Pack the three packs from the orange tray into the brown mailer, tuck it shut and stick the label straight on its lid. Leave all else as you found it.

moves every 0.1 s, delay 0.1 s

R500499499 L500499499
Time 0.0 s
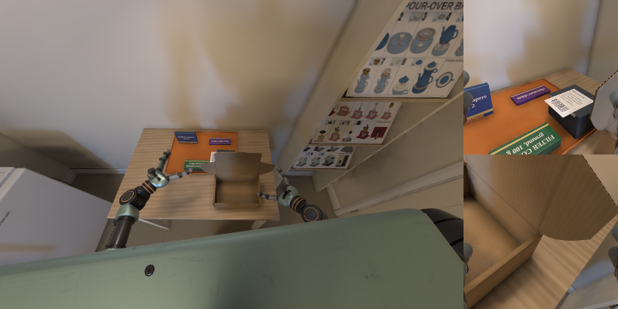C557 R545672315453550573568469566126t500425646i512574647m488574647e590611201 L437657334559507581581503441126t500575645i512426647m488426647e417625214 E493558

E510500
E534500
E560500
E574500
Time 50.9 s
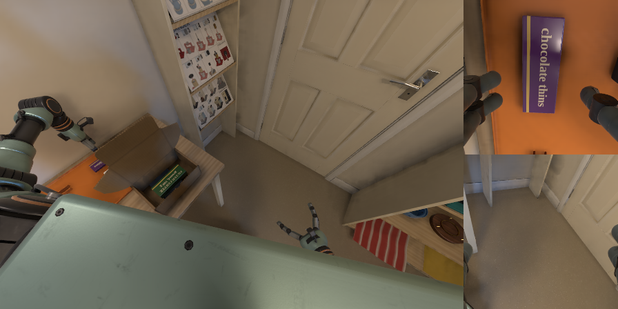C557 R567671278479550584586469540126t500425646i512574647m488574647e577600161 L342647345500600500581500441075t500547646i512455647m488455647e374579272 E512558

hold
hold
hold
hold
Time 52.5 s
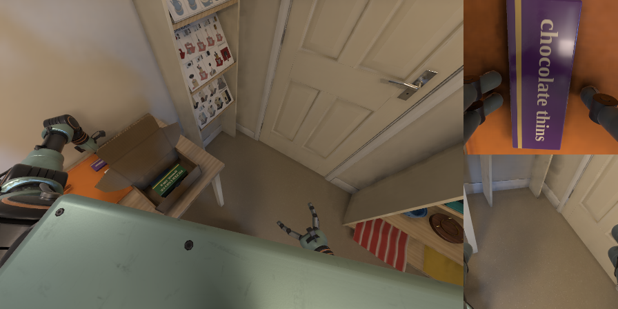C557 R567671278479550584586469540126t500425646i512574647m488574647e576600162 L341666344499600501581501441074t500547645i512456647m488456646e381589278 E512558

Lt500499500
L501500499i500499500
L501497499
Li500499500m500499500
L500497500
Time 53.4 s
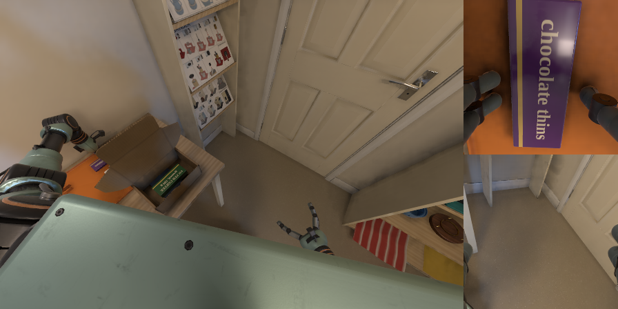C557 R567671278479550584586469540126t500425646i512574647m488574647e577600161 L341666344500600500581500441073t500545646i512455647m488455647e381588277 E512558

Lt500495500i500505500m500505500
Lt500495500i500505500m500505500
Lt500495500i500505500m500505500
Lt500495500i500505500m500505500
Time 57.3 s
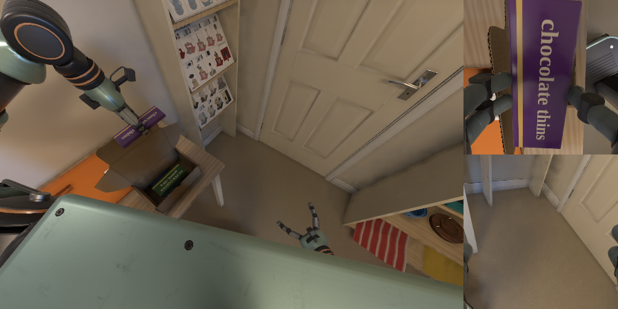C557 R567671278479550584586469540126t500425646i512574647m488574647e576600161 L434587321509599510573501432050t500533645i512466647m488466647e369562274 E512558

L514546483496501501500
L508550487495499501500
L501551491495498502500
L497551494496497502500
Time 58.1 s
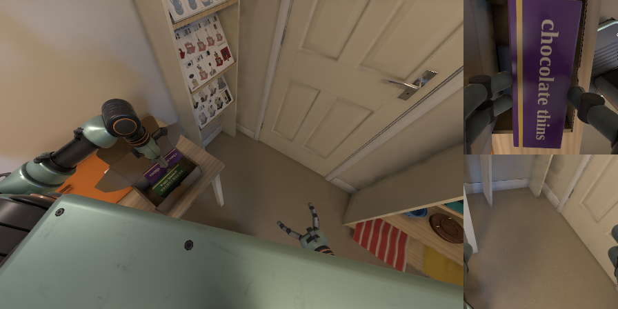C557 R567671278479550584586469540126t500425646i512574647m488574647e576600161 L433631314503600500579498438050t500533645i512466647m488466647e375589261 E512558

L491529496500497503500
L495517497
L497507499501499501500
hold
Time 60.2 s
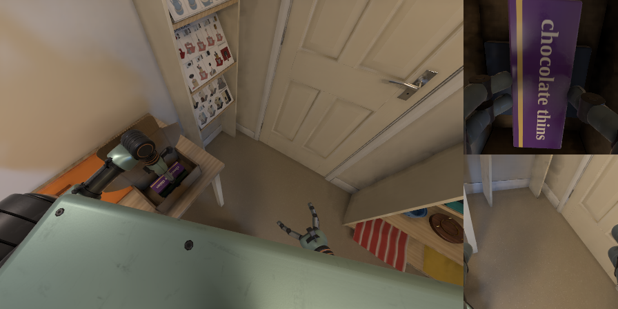C557 R567671278479550584586469540126t500425646i512574647m488574647e576600161 L430653313500600500581500441050t500533645i512466647m488466647e385605248 E512558

L501503500
hold
hold
Rt500508500i500492500m500492500 Lt500494499i500505499m500505499
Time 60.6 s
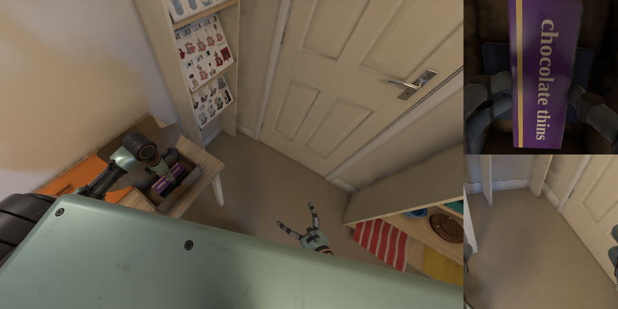C557 R567671278479550584586469540126t500425646i512573647m488573647e576600161 L430654313500600500581500441051t500533645i512466647m488466647e386606248 E512558

Rt500512500i500488500m500488500 L500499500t500499500i500501500m500501500
Rt500511500i500489500m500489500 L500498500t500502500i500498500m500498500
Rt500509499i500490499m500490499 L500497500t500503500i500497500m500497500
Rt500507500i500489500m500489500 L500491500t500503500i500496500m500496500
Rt500506500i500489500m500489500 L501484500500501500500t500508500i500493500m500493500
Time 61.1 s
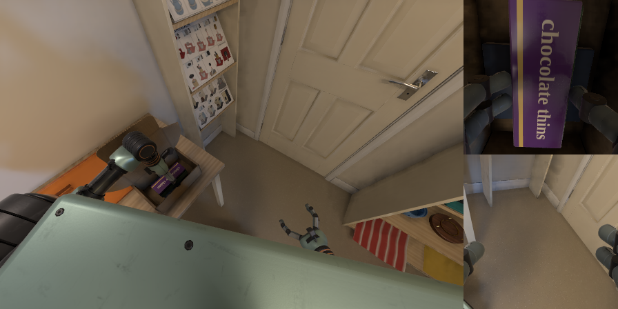C557 R567671278479550584586469540102t500439646i512558647m488558647e576600161 L430653313500600500581500441055t500536645i512464647m488464647e385605249 E512558

Rt500506500i500488500m500488500 L504474501501501499500
Rt500507500i500489500m500489500 L509468503501502497500
Rt500507500i500489500m500489500 L521470509503505492500
Rt500508500i500488500m500488500 L533476514504508487500
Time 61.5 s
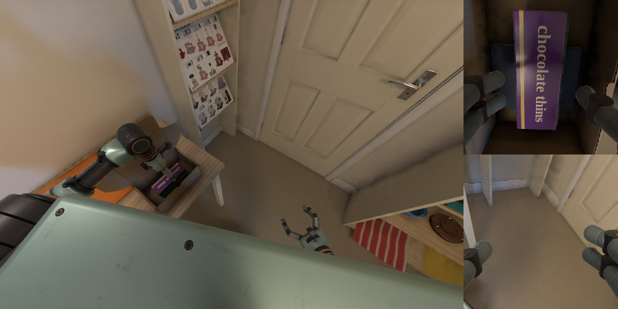C557 R567671278479550584586469540081t500447646i512545647m488545647e576600161 L433642314503600502579499439068t500543645i512458647m488458647e380598255 E512558

Rt500508500i500488500m500488500 L541480516505509484500
Rt500509500i500488500m500488500 L543482517506509483500
Rt500509500i500488500m500488500 L543482517507510483500
Rt500510500i500495500m500495500 L544481517507510483500
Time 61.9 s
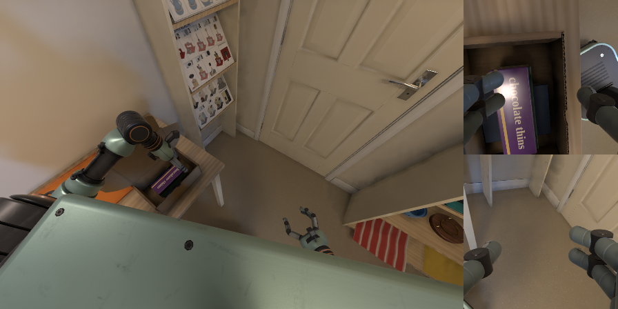C557 R567671278479550584586469540058t500457646i512531647m488531647e576600161 L451634322527596508568487428069t500544645i512458647m488458647e391609260 E512558

Rt500512500i500494500m500494500 L543480517507509483500
Rt500512500i500497500m500497500 L542480516507509483500
Rt500503499i500496499m500496499 L543480516507509482500
Rt500513496i500489497m500489497 L542480515507509483500
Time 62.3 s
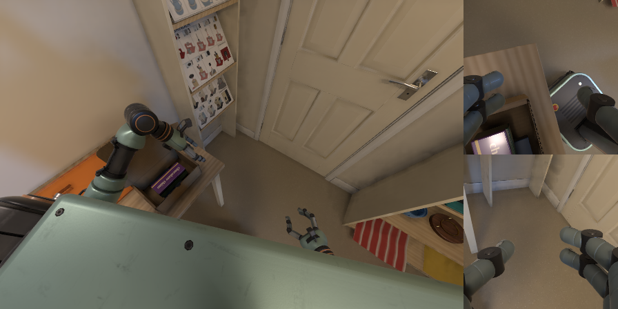C557 R567671278479550584586469540038t500470646i512525647m488525647e576600161 L470625329552585512553479417069t500544645i512458647m488458647e406618266 E512558

Rt500503499i500498499m500498499 L543478515507509483500
Rt500512497i500493498m500493498 L541479515507509484500
Rt500499502i500505502m500505502 L536481513506508485500
L530484510505506488500
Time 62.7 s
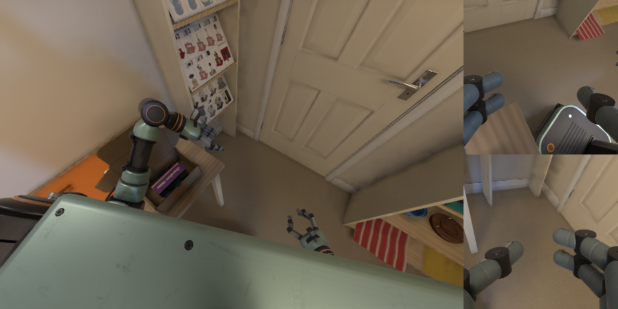C557 R567671278479550584586469540023t500478643i512518645m488518645e576600161 L489616336572568511535477409069t500544645i512458647m488458647e423623271 E512558

L521488506503504492500
L512493502502502495500
Ri500501500m500501500 L505496500
hold
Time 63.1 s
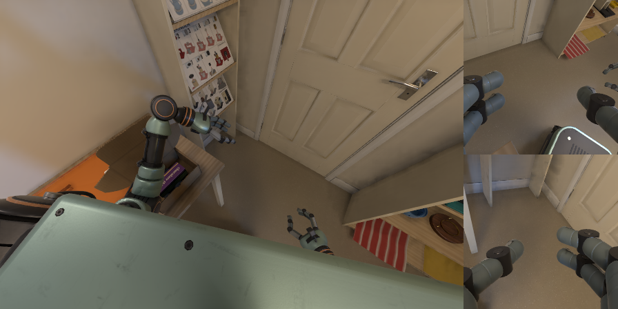C557 R567671278479550584586469540031t500475646i512523647m488523647e576600161 L497611339580559510528478406069t500544645i512458647m488458647e430624273 E512558

hold
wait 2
L499500499
L498500499
hold
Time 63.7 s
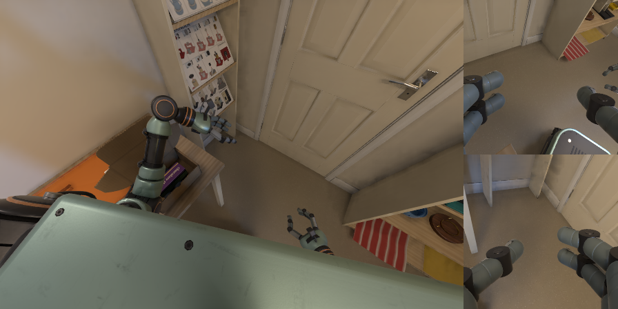C557 R567671278479550584586469540031t500475646i512524647m488524647e576600161 L497612339580559510528478406069t500544645i512458647m488458647e429624272 E512558

hold
hold
B500499502
B499497508
B498494517
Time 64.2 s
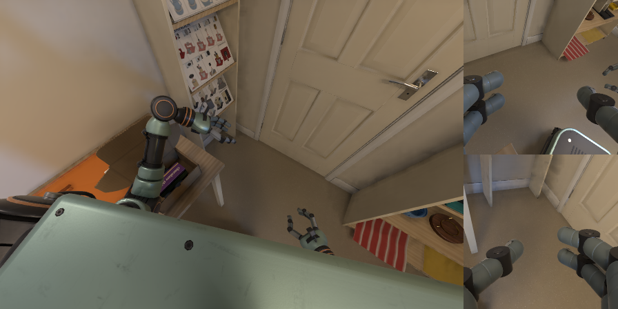C557 R567671278479550584586469540031t500475646i512524647m488524647e577600161 L497612339580559510528478406069t500544645i512458647m488458647e429624272 E512558

B497490525
B496487534
B495484543
B494481550
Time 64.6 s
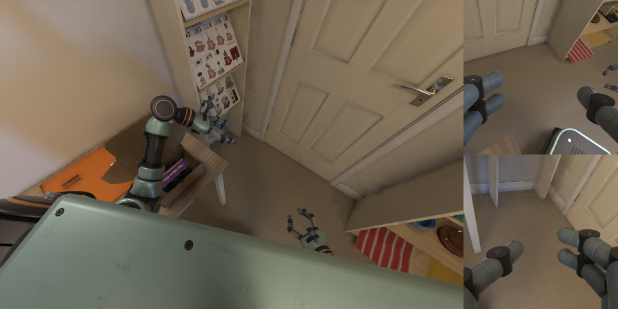C557 R567671278479550584586469540031t500475646i512524647m488524647e578600162 L497612339580559510528478406069t500544645i512458647m488458647e429624271 E512558

B493478557
B493475563
B493473569
B493472573
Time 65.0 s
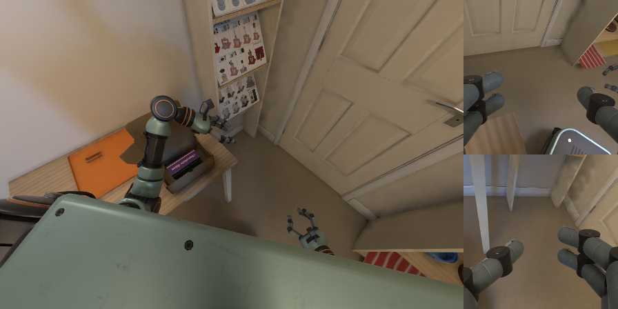C557 R567671278479550584586469540031t500475646i512524647m488524647e579600163 L497612339580559510528478406069t500544645i512458647m488458647e430624270 E512558

B492471576
B492470579
B492469582
B492469581
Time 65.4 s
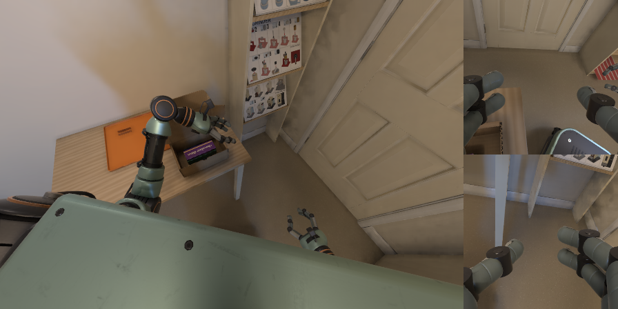C557 R567671278479550584586469540031t500475646i512524647m488524647e580600163 L497612339580559510528478406069t500544645i512458647m488458647e429624270 E512558

B492469580
B492468582
B492470579
B492472574
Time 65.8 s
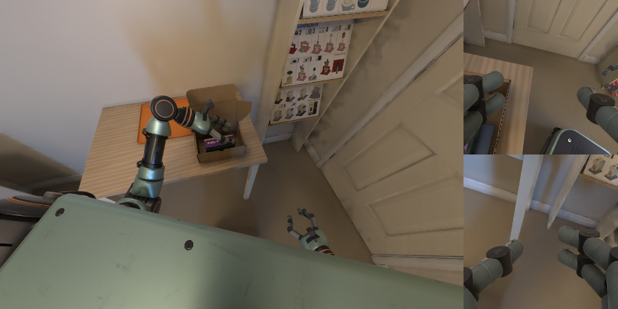C557 R567671278479550584586469540031t500475646i512524647m488524647e579600163 L496612339580559510528478406069t500544645i512458647m488458647e429624270 E512558

B493473572
B493474567
B494477560
B494479555
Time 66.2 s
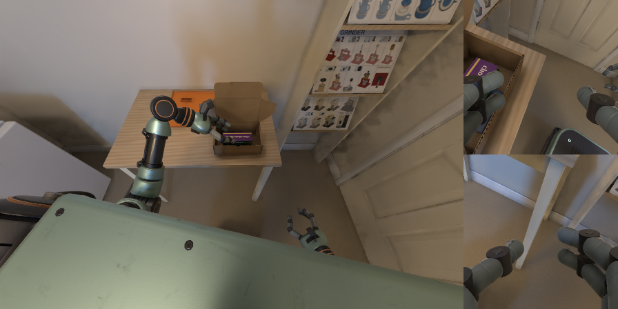C557 R567671278479550584586469540031t500475646i512524647m488524647e578600163 L496612339580559510528478406069t500544645i512458647m488458647e429624270 E512558

B495482547
B495485540
B496488532
B497492522
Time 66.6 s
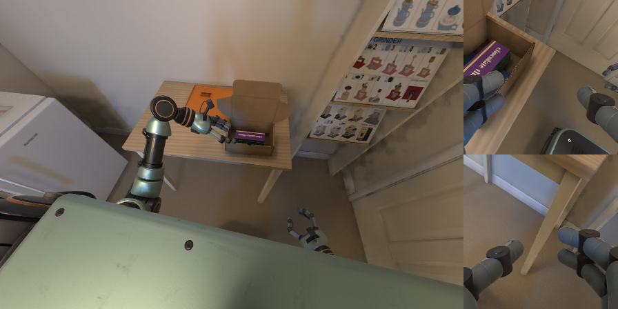C557 R567671278479550584586469540031t500475646i512524647m488524647e577600162 L496612339580559510528478406069t500544645i512458647m488458647e429624272 E512558

B498495513
hold
hold
R499499502 L499499500t500499500i500501500m500501500 B500500500
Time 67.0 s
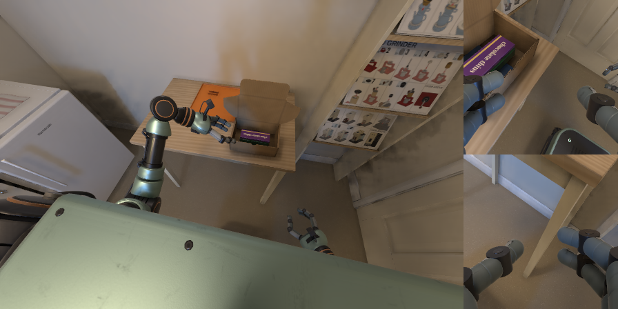C557 R567671278479550584586469540031t500475646i512524647m488524647e576600161 L496612339580559510528478406069t500544645i512458647m488458647e429624273 E512558

R499496510501497501500 L500499504501501499500t500491500i500509500m500509500
R499491521503494503500 L500498510501502499500t500488500i500512500m500512500
R500486534504492505500 L501497516502503498500t500488500i500512500m500512500
R500482543505490506500 L501497520503503497500t500488500i500512500m500512500
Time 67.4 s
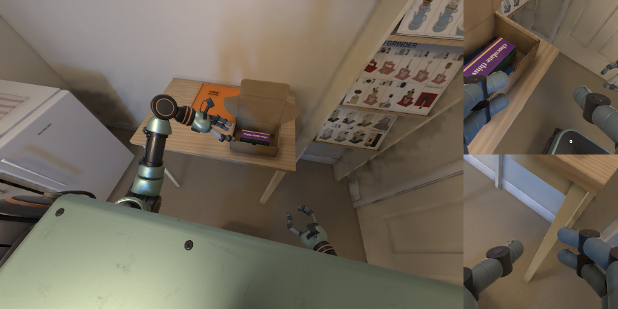C557 R566669284473547584585470544032t500475646i512524647m488524647e580604167 L497611342581558509526479406052t500535646i512466647m488466647e430622276 E512558

R500479547505488506500 L500496525503504497500t500497500i500503500m500503500
R500477547504488506500 L500495528503504496500t500498500i500503500m500503500
R501476545503489505500 L500495528503504495500t500498500i500502500m500502500
R502475543503489504500 L500495527504504496500t500493499i500506499m500505499
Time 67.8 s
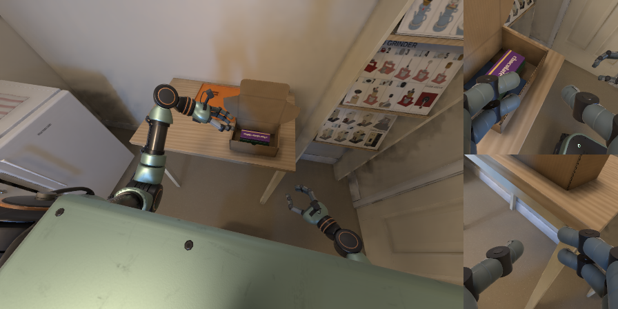C557 R566660304455538581579474556032t500475646i512524647m488524647e588614183 L497610353584553506519482404039t500529646i512473647m488473647e430618284 E512558

R502472544503489505500 L499494528504504496500t500498500i500502500m500502500
R503471543502490505500 L500494528504504495500t500494499i500505499m500505499
R503470542502490504500 L499494528504504495500t500501500i500500501m500501500
R503469541501490504500 L499493528504504495500
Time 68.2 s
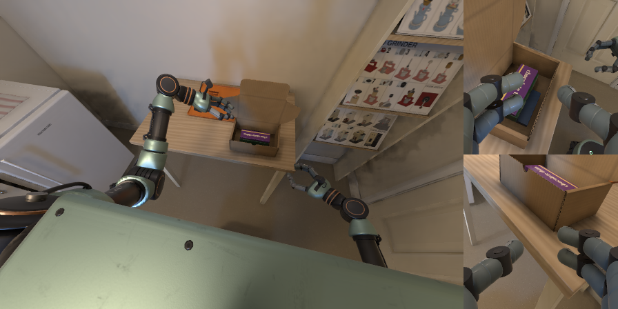C557 R567648323440532574571477567032t500475646i512524647m488524647e592620204 L497607365588547503511486402029t500523645i512477646m488477646e432612294 E512558

R503468541501490504500 L499493528504503494500i500499500
R504468540501490504500 L499494526504503494500
R504467539501491504500 L499494524505502495500m500499500
R503466539500491503500 L499493524505502495500
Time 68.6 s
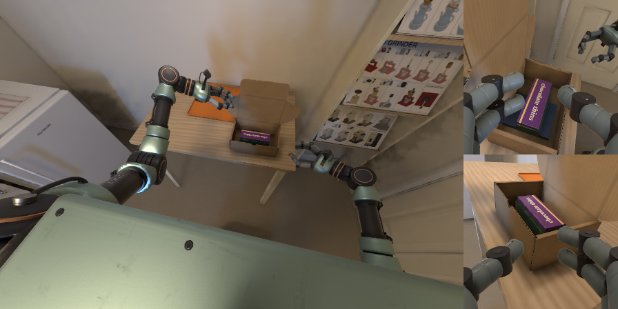C558 R568634341428526564561481577032t500475646i512524647m488524647e593621229 L497605377592539500504491400031t500525645i512477646m488477646e435604302 E512558

R503466538500491503500 L499493523504502495500
R503465538499491503500 L499493522504501495500
R502464539499492503500 L500493520504501496500
R502464539498493502500 L500493518504501496500
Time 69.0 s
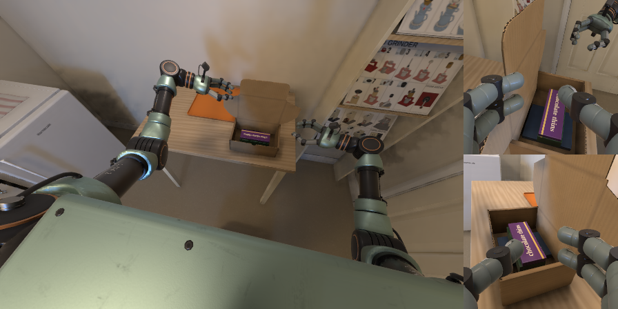C558 R569620358418523553551484585032t500475646i512524647m488524647e593614254 L496602388595532500501497400032t500525645i512476646m488476646e437595310 E512558

R502466539497494502500 L500493517504500496500
R501467538497495502500 L500493516504500496500
R501468536496496502500 L501493513504500496500
R501474531495498501500 L500495510503499497500
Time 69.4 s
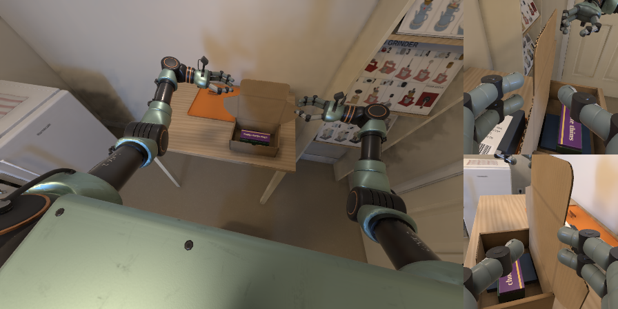C558 R569605375413522544543490590032t500475646i512524647m488524647e591596277 L497599396597526501500503400032t500525645i512476646m488476646e439586315 E512558

R500480521 L500496506
R498487511498500499500 L500495503501499499500
R499494503
R500497500
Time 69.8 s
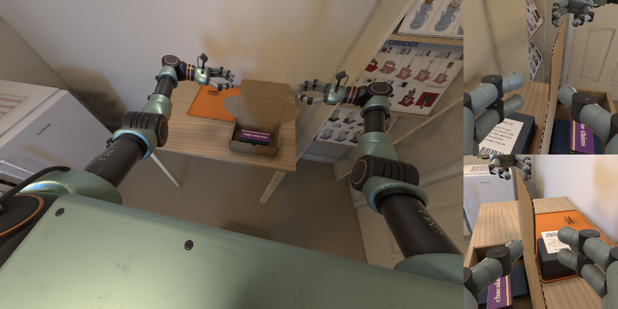C558 R569598383412523541541494591032t500475646i512524647m488524647e591585285 L497598399597523502501505400032t500525645i512476646m488476646e439582317 E512558

hold
hold
hold
hold
R499498497 L500498497
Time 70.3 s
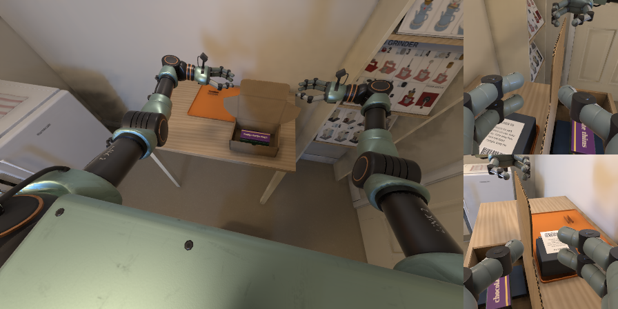C558 R569598384412524542542494591032t500475646i512524647m488524647e590585285 L497598399597524503501505400032t500525645i512476646m488476646e439583317 E512558

R498497496 L500498496
hold
hold
hold
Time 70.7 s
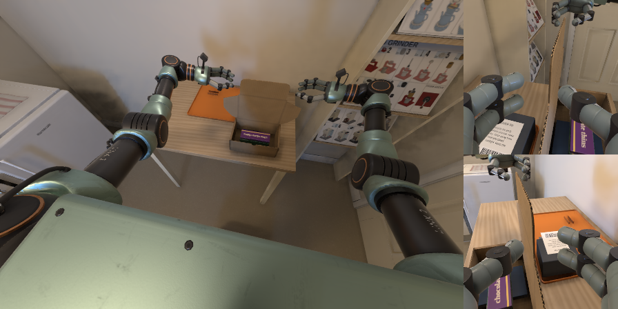C558 R569598383412524542542494591032t500475646i512524647m488524647e590586284 L497598398597524503501505400032t500525645i512476646m488476646e439583317 E512558

R489502501500499500500 L510501495
R478505504 L520504492501499500500
R473505505 L525506491
R475505504500500500500 L523505493
R481504502 L517503494
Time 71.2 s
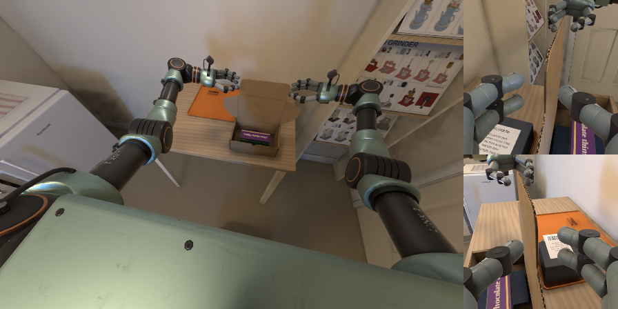C558 R560600385412524541541494591032t500475646i512524647m488524647e585588286 L505600396597524504502506400032t500525645i512476646m488476646e444589314 E512558

R487502501 L511502495
R493500499 L506500497
L502499498
hold
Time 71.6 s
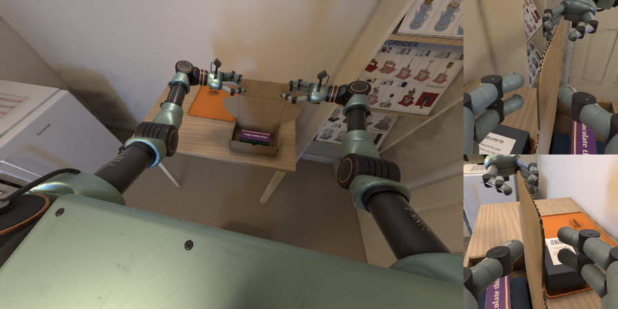C558 R555602386412524541541494591032t500475646i512524647m488524647e583589286 L510601395597524504502506400032t500525645i512476646m488476646e445590314 E512558

hold
Rt500505500i500494500m500494500 Lt500496500i500504500m500504500
hold
Rt500505500i500494500m500494500 Lt500496500i500504500m500504500
Rt500505500i500494500m500494500 Lt500496500i500504500m500504500
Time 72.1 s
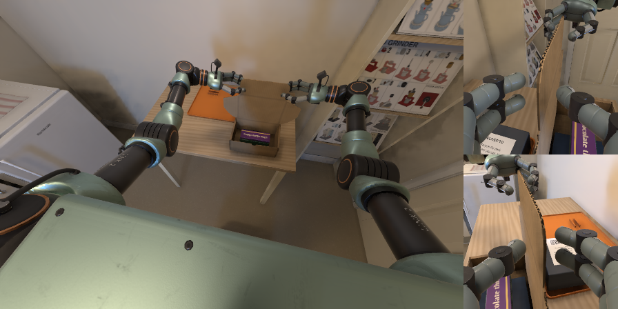C558 R555602386412524541541494591023t500479646i512519647m488519647e583589286 L510602395597524504502506400026t500522645i512479646m488479646e445590313 E512558

Rt500505500i500494500m500494500 Lt500496500i500504500m500504500
Rt500505500i500494500m500494500 Lt500496500i500504500m500504500
Rt500505500i500494500m500494500 Lt500496500i500504500m500504500
Rt500505500i500494500m500494500 Lt500496500i500504500m500504500
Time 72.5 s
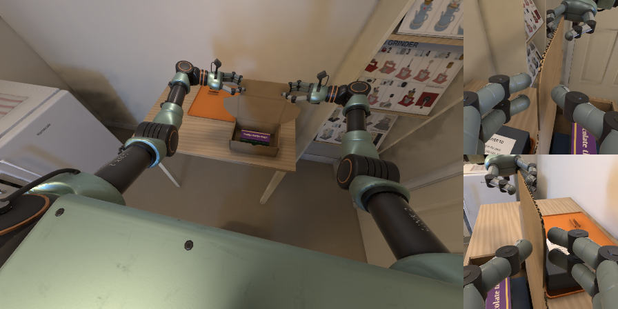C558 R556602386412524541541494591011t500485646i512513647m488513647e583589286 L510602395597524504502506400017t500517645i512484646m488483646e445590313 E512558

Rt500505500i500494500m500494500 Lt500496500i500504500m500504500
Rt500505500i500494500m500494500 Lt500496500i500504500m500504500
Rt500505500 Lt500496500i500504500m500504500
Rt500506497i500494497m500494497 Lt500496500i500504500m500504500
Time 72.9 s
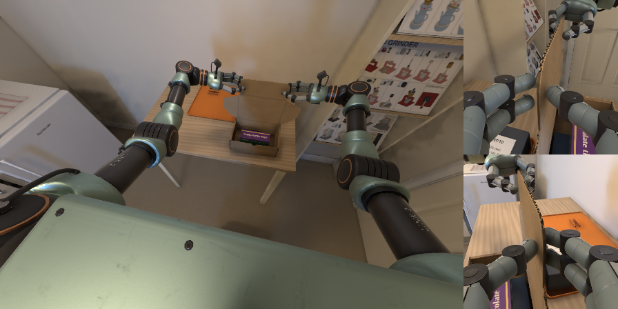C558 R556602386412524541541494591001t500490646i512507648m488507648e583589286 L510601395597524504502506400008t500513645i512488646m488488646e445590314 E512558

Rt500518490i500485492m500485492 Lt500496500i500505500m500504500
Rt500528481i500477486m500477486 Lt500501500i500505500m500504500
Rt500530479i500475485m500475485 Li500505500m500504500
Rt500530480 Lt500499500i500501500m500499500
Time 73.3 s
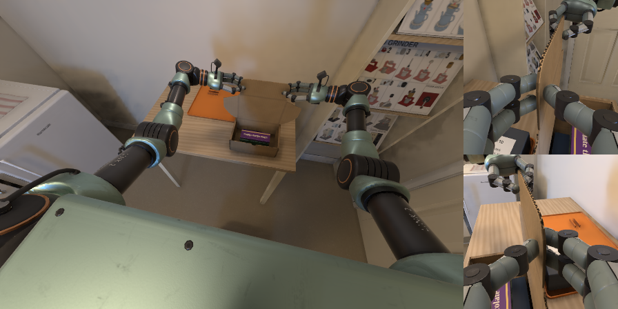C558 R555602386412524541541494591000t500492644i512506646m488506646e583589286 L510601395597524504502506400002t500512645i512493647m488492647e445590313 E512558

Rt500529481 Lt500486494i500509495m500508496
Lt500475487i500517490m500517491
Ri500475485 Lt500469480i500524486m500523487
Lt500471481i500524486
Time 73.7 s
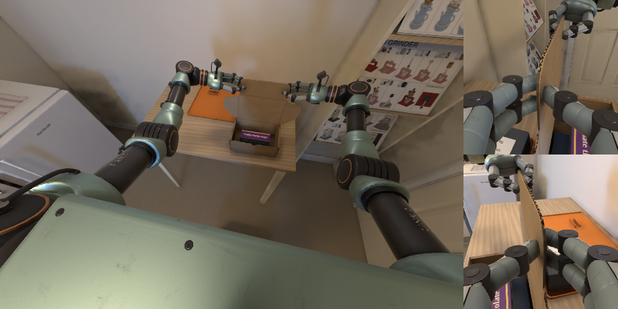C558 R555602386412524541541494591000t500492644i512506646m488506646e583589286 L510602395597524503502506400000t500508644i512494646m488494646e445590313 E512558

R500498498501500500500 L499498498501500500500m500523487
R500498496504499499500 L498498496503501499500
R499499494507498498500 L498499495507501498500
R499499493510498498500 L498499493510502498500
R499499491513497497500 L497499491513503498500
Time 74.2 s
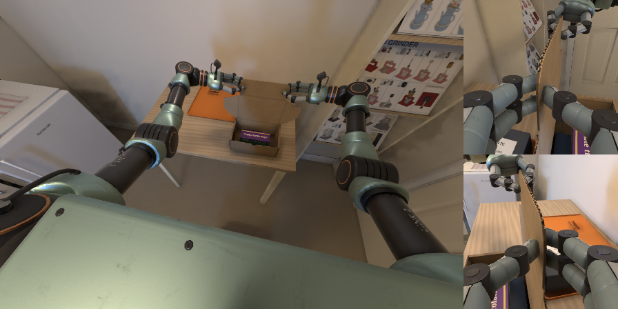C558 R555602385411522541539487591000t500492644i512506646m488506646e583591284 L509602394598522504501513401000t500508644i512494646m488494645e445592312 E512558

R499500490516496496500 L497500490517504497500
R499501488520495495500 L497501489521505497500
R498501486523495494500 L497502487523505497500
R498502486524495492500 L497503486525505497500
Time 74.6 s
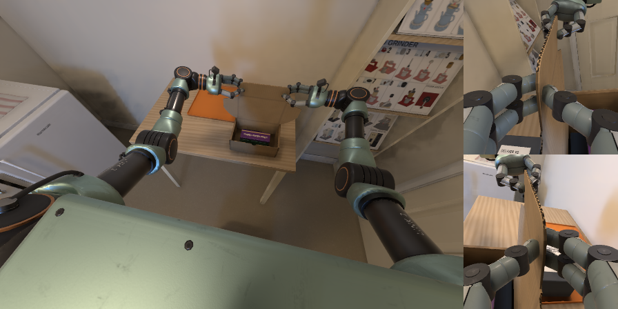C558 R554602381410517540532462587000t500492644i512507647m488505646e583597281 L509602391598517503496538408000t500508644i512493646m488495645e443597309 E512558

R498503486525495492500 L496504487526505498500i500526485m500520488
R498505487525495491500i500472484m500477487 L497505488526505498500
R499505488525496491500 L497506488526504498500
R499506489524497491500 L497506489526503498500
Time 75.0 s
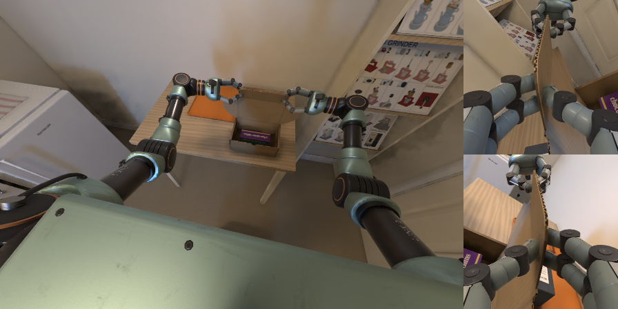C558 R553604376409513540520430569000t500492644i512507647m488504646e583602276 L508604386599513502492570429000t500508644i512493646m488496645e442602305 E512558

R499507489524497491500 L497507489526503499500
R499508490524497491500 L497507490526502499500
R499508492525498491500 L498508492526502499500
R500508494525499490500 L498508495526502499500
